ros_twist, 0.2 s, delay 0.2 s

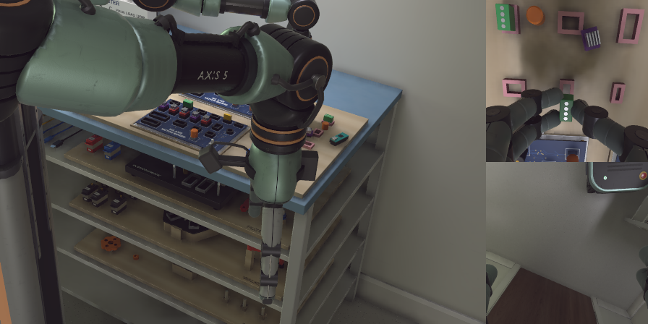R 328 -369 1069, 0 0 -100, 0 100 0, 126, tips 0 -75 146, 12 74 147, -12 74 147. L 429 392 845, 0 0 -100, -49 -87 0, 6, tips 0 11 144, 12 -12 146, -12 -12 146. Base. Camera 266 -969 1584, 4 83 -55, 100 0 6

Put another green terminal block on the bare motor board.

right_twist: {linear: {x: 0.000, y: 0.000, z: 0.000}, angular: {x: 0.00, y: 0.00, z: 0.00}}
right_gripper: {position: 0.126}
right_thumb: {thumb_x: 0.000, thumb_y: 0.000, thumb_z: 0.000}
right_index: {index_x: 0.000, index_y: 0.000, index_z: 0.000}
right_middle: {middle_x: 0.000, middle_y: 0.000, middle_z: 0.000}
left_twist: {linear: {x: -0.203, y: 0.013, z: 0.025}, angular: {x: 0.08, y: -0.02, z: 0.00}}
left_gripper: {position: 0.000}
left_thumb: {thumb_x: 0.000, thumb_y: 0.000, thumb_z: 0.000}
left_index: {index_x: 0.000, index_y: 0.000, index_z: 0.000}
left_middle: {middle_x: 0.000, middle_y: 0.000, middle_z: 0.000}
cmd_vel: {linear: {x: 0.000, y: 0.000}, angular: {z: 0.00}}
